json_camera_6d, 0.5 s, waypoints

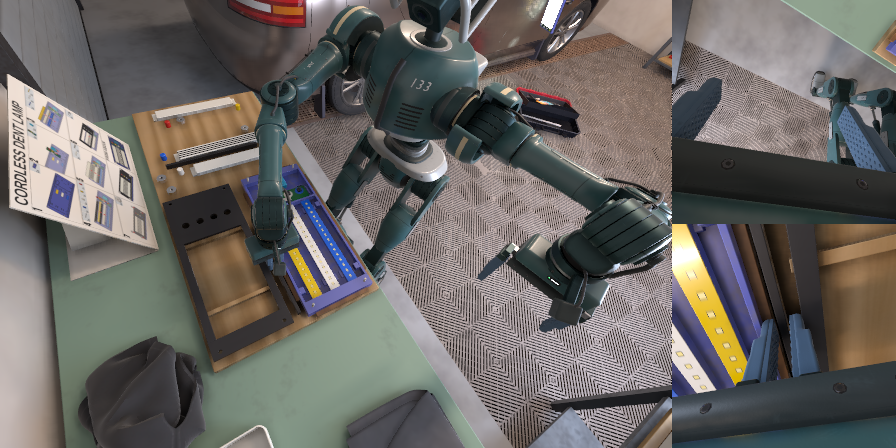R -153 97 769, -12 56 82, -86 35 -37, 13. L 305 126 525, -12 56 82, -69 -64 34, 110. Base. Camera 1564, 12 -56 -82
{"right": {"position": [-0.153, 0.097, 0.769], "rotation": [0.495, 0.750, -0.439, -0.860, 0.352, -0.370], "gripper": 0.013}, "left": {"position": [0.305, 0.126, 0.525], "rotation": [-0.713, 0.522, -0.468, -0.690, -0.641, 0.337], "gripper": 0.110}, "base": [0.000, 0.000, 0.000]}

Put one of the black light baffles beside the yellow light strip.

{"right": {"position": [-0.153, 0.097, 0.769], "rotation": [0.484, 0.755, -0.443, -0.867, 0.344, -0.361], "gripper": 0.001}, "left": {"position": [0.305, 0.126, 0.525], "rotation": [-0.713, 0.524, -0.466, -0.690, -0.641, 0.336], "gripper": 0.110}, "base": [0.000, 0.000, 0.000]}
